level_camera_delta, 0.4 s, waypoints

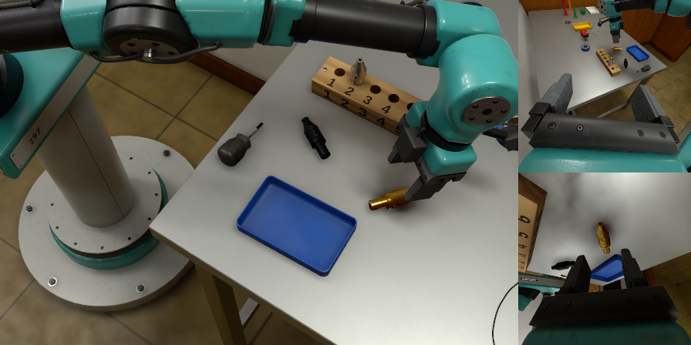R 165 801 452, -28 96 -6, 27 2 -96, 50. L -2 611 952, 44 29 -85, -90 11 -43, 94. Camera 883, -5 87 50, 100 5 0

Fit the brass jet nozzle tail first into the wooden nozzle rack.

R497555501498500501500 L500500500
